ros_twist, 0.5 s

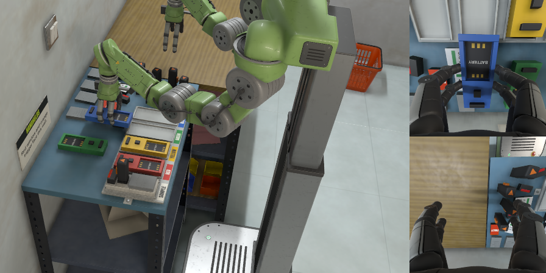R 401 -466 166, 0 0 -100, 0 100 0, 126, tips 18 -74 147, 18 74 147, -18 74 147, -18 -74 147. L 549 -84 62, 1 0 -100, 3 100 0, 54, tips 18 35 146, 18 -35 146, -18 -35 146, -18 35 146. Base. Camera 127 1242 1226, 5 -74 -67, -99 -14 9

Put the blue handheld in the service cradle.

right_twist: {linear: {x: 0.000, y: 0.000, z: 0.000}, angular: {x: 0.00, y: 0.00, z: 0.00}}
right_gripper: {position: 0.126}
right_thumb: {thumb_x: 0.000, thumb_y: 0.000, thumb_z: 0.000}
right_index: {index_x: 0.000, index_y: 0.000, index_z: 0.000}
right_middle: {middle_x: 0.000, middle_y: 0.000, middle_z: 0.000}
right_ring: {ring_x: 0.000, ring_y: 0.000, ring_z: 0.000}
left_twist: {linear: {x: -0.228, y: -0.131, z: 0.011}, angular: {x: -0.01, y: 0.00, z: 0.03}}
left_gripper: {position: 0.040}
left_thumb: {thumb_x: 0.000, thumb_y: 0.000, thumb_z: 0.000}
left_index: {index_x: 0.000, index_y: 0.000, index_z: 0.000}
left_middle: {middle_x: 0.000, middle_y: 0.000, middle_z: 0.000}
left_ring: {ring_x: 0.000, ring_y: 0.000, ring_z: 0.000}
cmd_vel: {linear: {x: 0.000, y: 0.000}, angular: {z: 0.000}}
